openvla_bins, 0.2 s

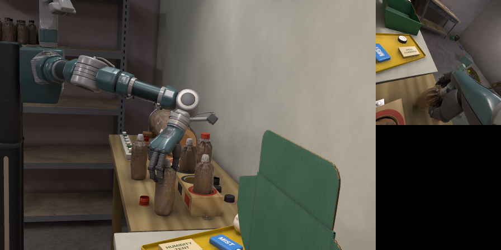R -62 144 1178, -7 98 20, -58 12 -80, 50, tips 15 14 124, 23 79 125, 6 79 125, -10 40 63, -21 39 56. Base. Camera 489, 7 -98 -20

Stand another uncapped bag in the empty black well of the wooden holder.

128 126 128 128 128 128 87 128 128 128 128 127 128 128 127 128 128 128 127 128 129 127 128 128 128
